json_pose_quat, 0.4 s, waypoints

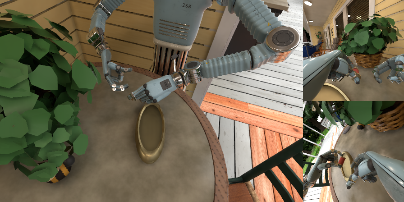R 395 -130 861, -19 97 -12, 83 9 -55, 60, tips 16 50 128, 25 127 127, 6 127 127, -10 63 72, -21 60 63. L 480 -50 866, -14 -63 -76, -87 44 -21, 16, tips 17 -61 128, 16 -117 127, 7 -69 80, -10 -65 58, -22 -62 51. Camera 925 118 1372, -64 -15 -75, -30 95 7
{"right": {"position": [0.395, -0.130, 0.861], "rotation": [0.611, -0.622, -0.417, -0.256], "gripper": 0.060, "thumb": [0.016, 0.050, 0.128], "index": [0.025, 0.127, 0.127], "middle": [0.006, 0.127, 0.127], "ring": [-0.010, 0.063, 0.072], "little": [-0.021, 0.060, 0.063]}, "left": {"position": [0.480, -0.050, 0.866], "rotation": [0.227, 0.460, -0.819, 0.257], "gripper": 0.016, "thumb": [0.017, -0.061, 0.128], "index": [0.016, -0.117, 0.127], "middle": [0.007, -0.069, 0.080], "ring": [-0.010, -0.065, 0.058], "little": [-0.022, -0.062, 0.051]}}

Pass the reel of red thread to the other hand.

{"right": {"position": [0.402, -0.105, 0.866], "rotation": [0.651, -0.599, -0.393, -0.249], "index": [0.026, 0.127, 0.127], "little": [-0.020, 0.060, 0.063]}, "left": {"position": [0.419, -0.030, 0.890], "rotation": [0.272, 0.331, -0.875, 0.227], "gripper": 0.001, "thumb": [0.016, -0.069, 0.127], "index": [0.017, -0.102, 0.125], "middle": [0.007, -0.068, 0.076], "little": [-0.021, -0.062, 0.051]}}
